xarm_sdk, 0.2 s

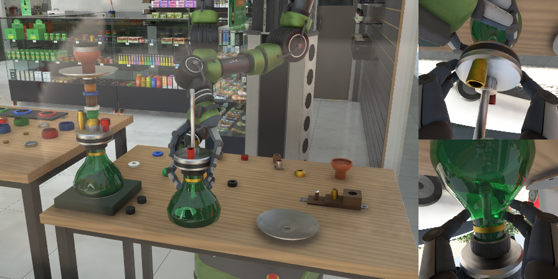R 587 84 801, 60 65 -47, -74 68 0, 61, tips 0 -40 145, 12 44 146, -12 33 146. L 589 87 879, 44 0 -90, -18 98 -9, 99, tips 0 59 145, 12 -56 147, -12 -57 146. Base. Camera 1451 727 1277, -79 -54 -31, -56 83 0
right.set_servo_cartesian([586.7, 83.9, 801.3, 179.8, 62.0, -132.7])
right.set_gripper_position(414)
right.move_thumb(0.0, -39.7, 144.7)
right.move_index(11.5, 44.4, 146.2)
right.move_middle(-11.5, 33.3, 146.3)
left.set_servo_cartesian([589.3, 87.0, 879.4, -174.6, 25.4, -167.3])
left.set_gripper_position(666)
left.move_thumb(0.0, 59.4, 145.4)
left.move_index(11.5, -56.4, 146.6)
left.move_middle(-11.5, -56.6, 146.4)
base.move(0.0, 0.0, 0.0)

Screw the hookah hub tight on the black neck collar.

right.set_servo_cartesian([585.8, 83.7, 800.2, 180.3, 61.9, -132.3])
right.set_gripper_position(316)
right.move_thumb(0.0, -7.2, 136.5)
right.move_index(11.5, 17.9, 141.4)
right.move_middle(-11.5, 5.8, 137.4)
left.set_servo_cartesian([587.9, 89.6, 879.9, -175.2, 25.7, -200.1])
left.set_gripper_position(545)
left.move_thumb(0.0, 39.4, 146.4)
left.move_index(11.5, -40.4, 147.6)
left.move_middle(-11.5, -40.6, 147.4)
base.move(0.0, 0.1, 0.0)
